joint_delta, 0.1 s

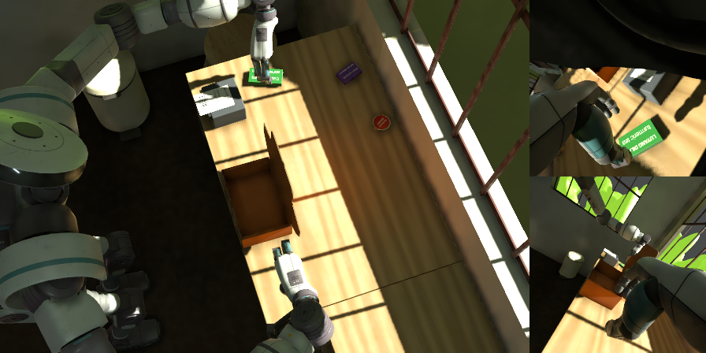R joints 82 72 -67 109 -50 55 108, 589 -247 932, 1 34 -94, 5 94 34, 62, tips 21 17 153, 30 99 154, 6 100 155. L joints 73 51 -36 75 97 -98 -99, 729 421 868, 13 -4 -99, 35 94 1, 79, tips 21 -8 154, 29 -107 155, 6 -108 155. Torso joints 443. Base. Camera 461 -679 2644, 8 38 -92, 96 -28 -3

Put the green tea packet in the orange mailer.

R500499500500499500501500t500500500i500500500m500500500 L490496499488494507482497t500497500i500503500m500504500 B500500500
